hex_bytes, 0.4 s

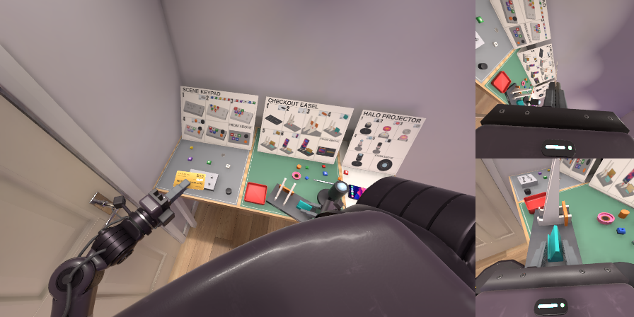R 303 805 304, -72 50 49, 57 0 82, 31. L -151 476 248, 60 13 79, 19 -98 2, 0. Base. Head -28 54. Camera 843, 0 81 58, 100 0 0

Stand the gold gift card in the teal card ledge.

8038008088038088079167388E79BC82D61BDA1FEF800800800800800
